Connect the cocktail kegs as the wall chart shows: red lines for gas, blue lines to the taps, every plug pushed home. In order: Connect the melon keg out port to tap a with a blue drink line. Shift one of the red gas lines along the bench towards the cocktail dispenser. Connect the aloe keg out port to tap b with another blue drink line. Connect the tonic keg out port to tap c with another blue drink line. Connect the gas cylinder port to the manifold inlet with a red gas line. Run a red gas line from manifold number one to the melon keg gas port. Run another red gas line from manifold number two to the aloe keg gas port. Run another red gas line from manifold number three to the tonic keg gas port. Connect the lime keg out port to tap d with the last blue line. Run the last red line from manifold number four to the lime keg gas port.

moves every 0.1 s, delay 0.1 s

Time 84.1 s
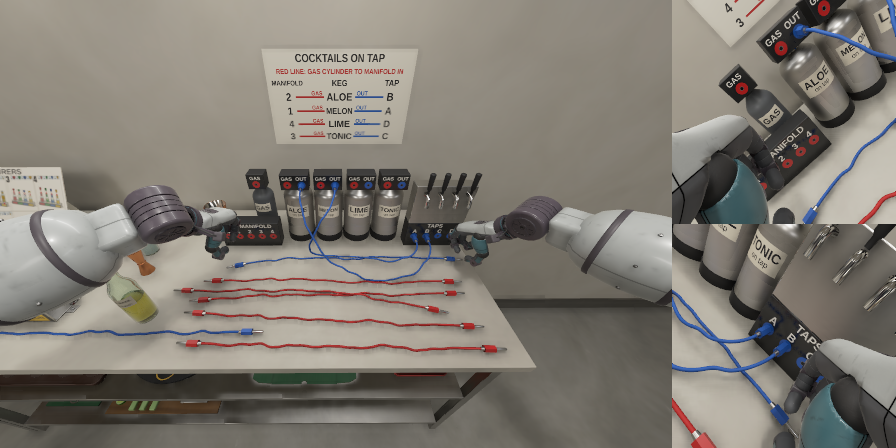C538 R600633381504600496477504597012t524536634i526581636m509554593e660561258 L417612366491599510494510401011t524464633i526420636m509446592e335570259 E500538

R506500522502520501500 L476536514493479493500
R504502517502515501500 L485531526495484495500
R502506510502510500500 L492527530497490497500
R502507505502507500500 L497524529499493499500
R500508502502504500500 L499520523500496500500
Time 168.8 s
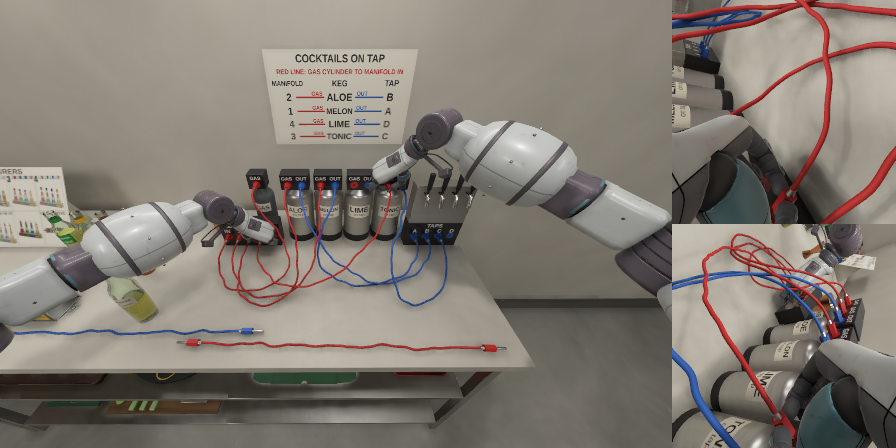C537 R538588416516578560402521500003t529540634i527571636m509555578e626561307 L427638408479578559403475498002t528459635i529429637m509445579e353581286 E500538

R501500514 L500500515
R501499512 L500500514
R501499509
hold
hold
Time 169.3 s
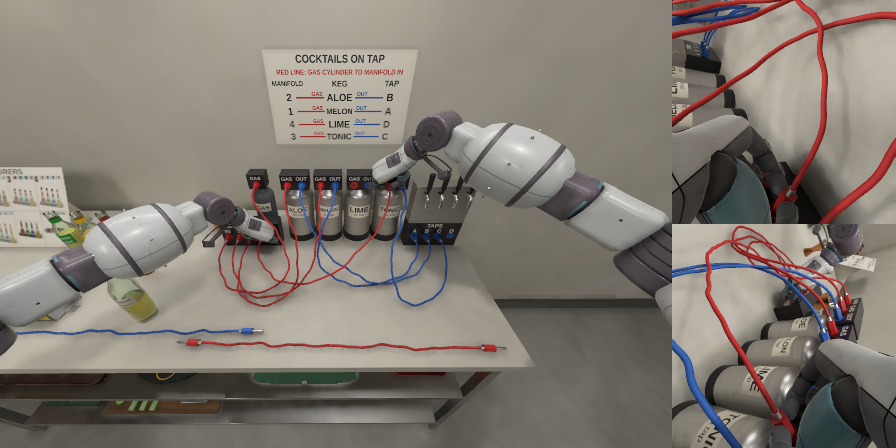C537 R538588419516577562402521499003t530540634i528571636m509555578e626562307 L427638410480577561403476499002t529460634i529429636m509445579e354581286 E500538

R501499505 L499500506
R501499502 L499500503
R501499499 L500500500
R501499497 L500500498
hold
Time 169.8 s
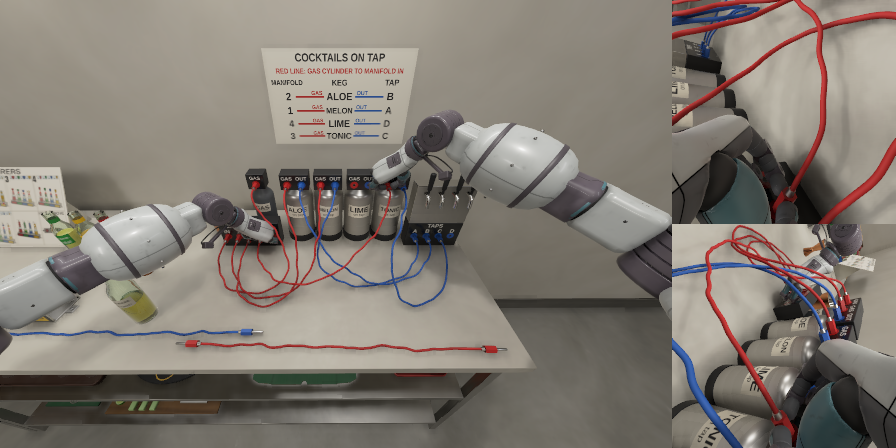C538 R538588417516577562402521500003t529540635i528571636m509555578e627561305 L427638408480577561403476498002t529460634i529429636m509445579e353581284 E500538

hold
L500499499
hold
Rt499516492i503485492 L500498498t499483492i502515491
R500496496t500506498i501495498 L501493493t499494497i500506497
R499493493t500499500i498500500 L503486488501500500500t500501500i499500500
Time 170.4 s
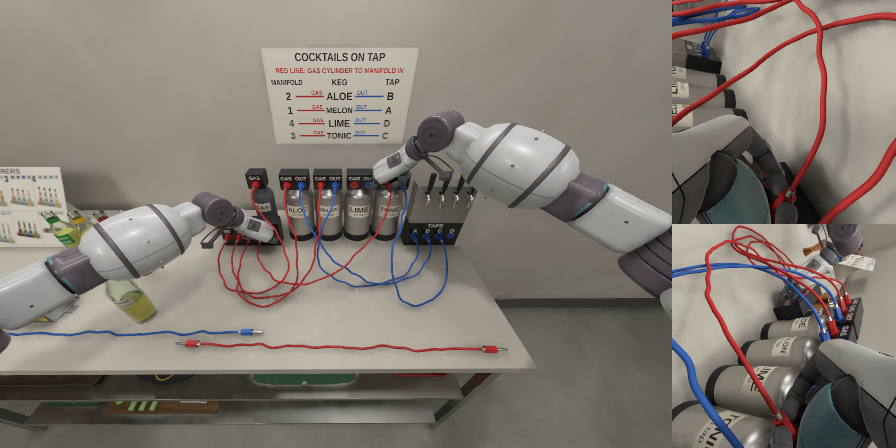C538 R538588417516577562402521500003t528540635i529571636m509555578e627561304 L427638408480577561403476498002t528460635i530429637m509445579e353581284 E500538

R498491490500500501500i497501500 L504477480i498499500
R498489489500501501500t500499500 L503470475501499500500t502501500
R497491490500502501500t499498500i499505500m500499504 L502465470500498499500t499503499i499494499m500501505e483482484
R496492492500502501500t498495499i499507499m500499508 L501462467499498499500t498505499i498492499m500502509e481479482
R495493492499503501500t497495499i499508499m500498509 L500457462499497498500t497505499i498492499m500502509e480478478
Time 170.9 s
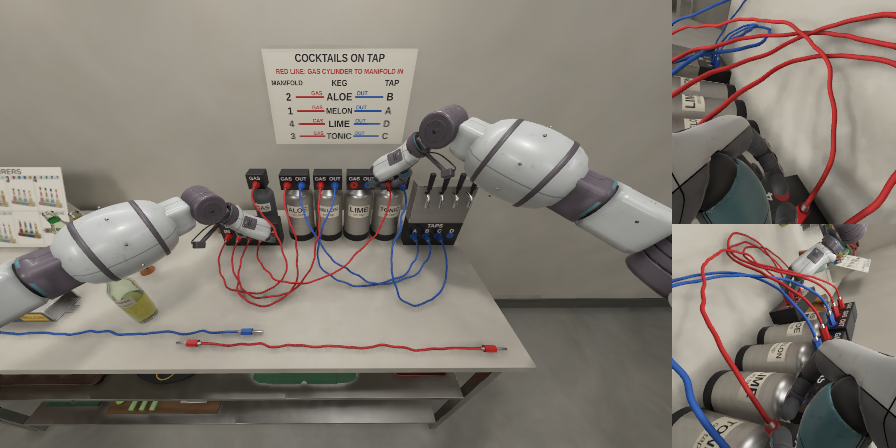C538 R537584413516577562402519502005t528539635i527573637m509555579e628560304 L429626398479576561403476496004t528461635i529427636m509445580e347576279 E500538

R493494490498504501500t497497499i499505499m500500508 L499455457498496498500t497502500i498495500m499500508e480478476
R490495487498506502500t498500500m500501506 L496451455498494497500t498500500
R486499483498508503500t499501500 L493453454497492496500m500499503
R479503477498511505500m499500502 L488456454497489495500
R471506471497514506500 L483460455496486494500
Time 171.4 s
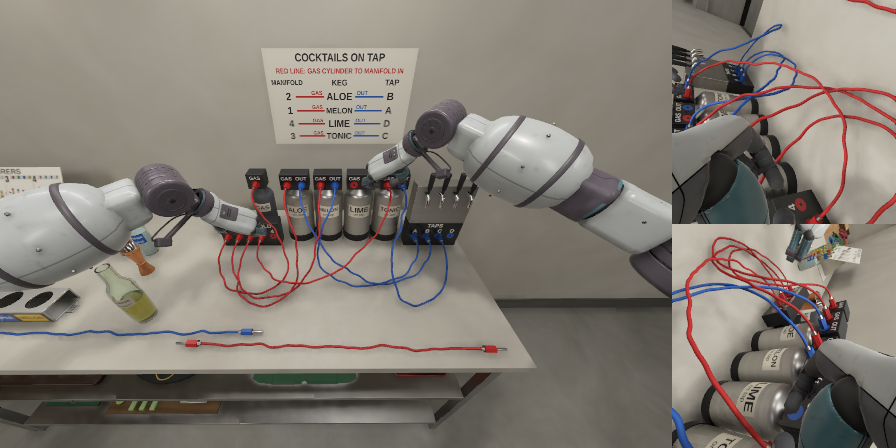C538 R533582407519579558402516510012t524535634i526580635m509555591e629560303 L427603375477578558403480488011t524465634i526419636m508446592e336564265 E500538

R463512464496517507500m500500501 L477469459495482492500m500500501
R457516460495519508500e488510508 L473477466495480491500
R453520458495520508500 L471486472495480491500
R453520459495520508500 L471491477495481491500
R453523460495519508500 L472494480495481491500
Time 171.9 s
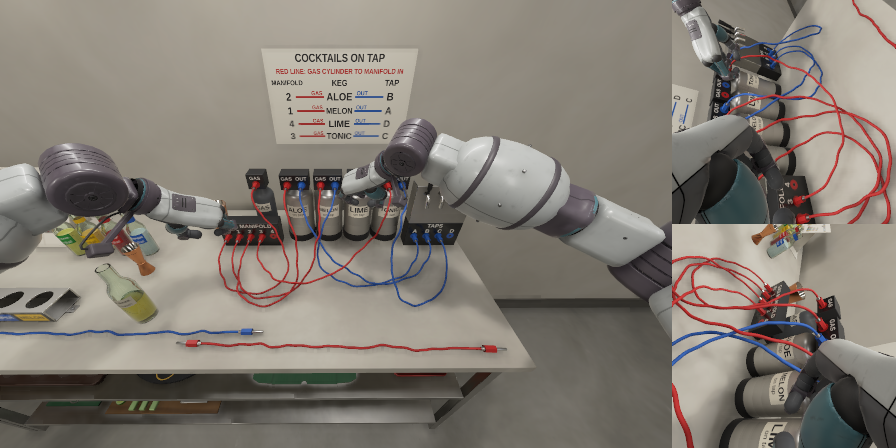C538 R514589388524586545408505539012t524536634i526581635m509554593e624565306 L416589355472585544409491460011t524465634i526419636m509446593e327553244 E500538

R454523461495518508500 L471495482496481491500
R454523462496518508500 L471496482496481492500
R454524462496518507500e459525517 L471497482496482492500
R453525462496518507500e455526516 L471497482496482492500
R453525462496518507500e451529514 L471498483496482492500
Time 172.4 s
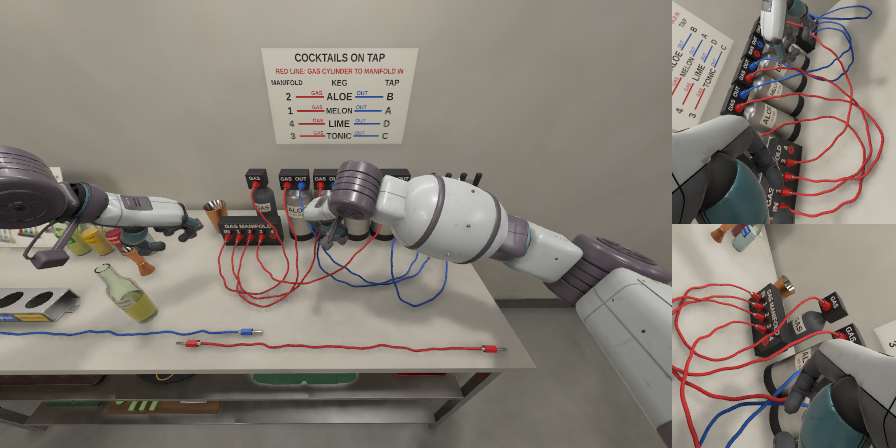C538 R490602366523593529426497567012t524536634i526581635m509554593e607578314 L401587344474592528427500432011t524465634i526419636m509446593e324543225 E500538

R453526462495519507500e448532511 L471498483496481492500
R454525463495519507500e445533508 L471499483496481492500
R455525464496518507500e445533504 L472498483496482492500
R457525465496518507500e447533499 L473499484496482492500
R460523468496517507500e450528497 L475499485496483492500e503490474
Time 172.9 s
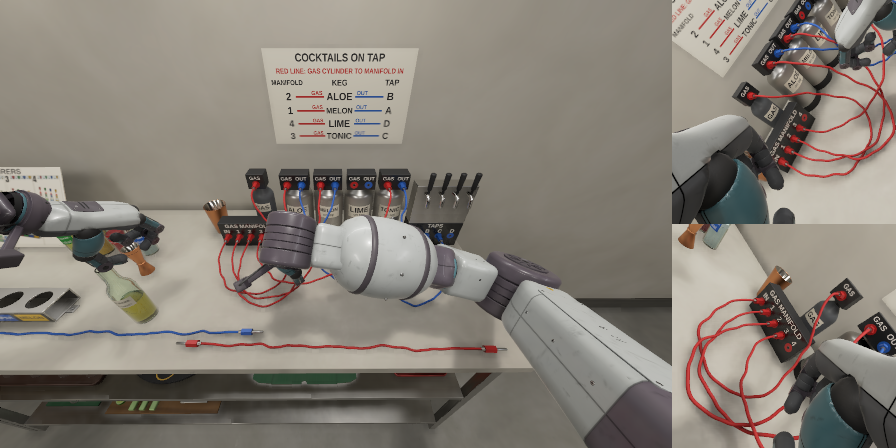C538 R466615346517598514453495588012t524536634i526581635m509554593e580595319 L386586334482597513454503411011t524465634i526419636m509446593e324533208 E500538

R463521470496516506500e458511502 L476500486497484493500
R468521473496515506500e465496508 L479501488497484493500
R471518477497514506500e470487511 L481501489497485494500
R476519480497513505500e474488509 L484503491497487494500
R480517484497512505500e478486508 L486505492497488495500
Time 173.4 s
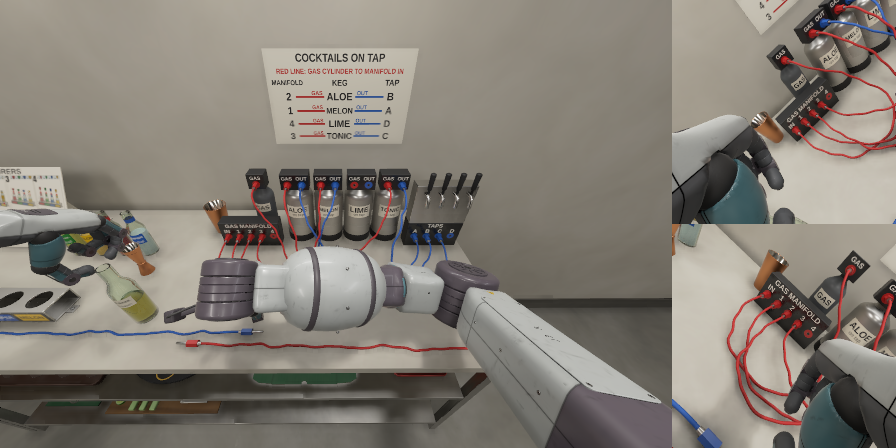C538 R447627331507600503481498598012t524536634i526581635m509554593e559600321 L375587327493600503482502402011t524465634i526419636m509446593e326528196 E500538

R486518488497511504500e485488507 L489509494497489496500
R491519492498508504500e491492505 L494513496498492497500
R496517496498505502500e497499501 L497514498499495498500
R499513499499502501500e500503498 L499512500
R500507500e501503498 L500507500
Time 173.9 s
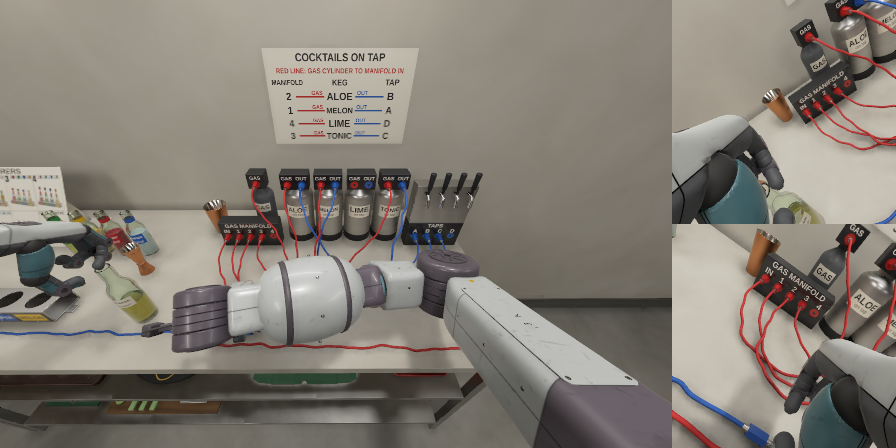C538 R439636325500600499498501600012t524536634i526581635m509554593e552595323 L370591324500600499499499400011t524465634i526419636m509446593e327526193 E500538

R500503500e501501500 L501503500500500500500
hold
hold
R496505501500501500500t500498500i500502500
R492512501500502501500
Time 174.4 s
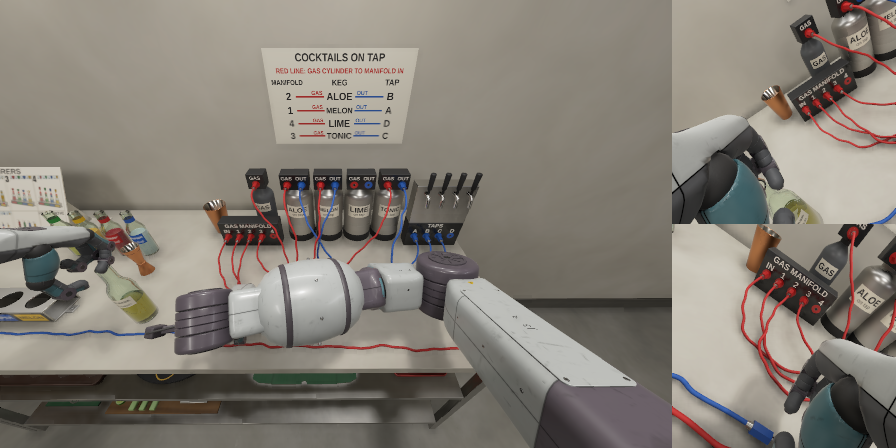C538 R439638325500600498498502600012t524536634i526581635m509554593e552596323 L370593324500600498500498400011t524465634i526419636m509446593e326526193 E500538

R492517500
R494518500
R497516500
R499514501e500503498
R500511501
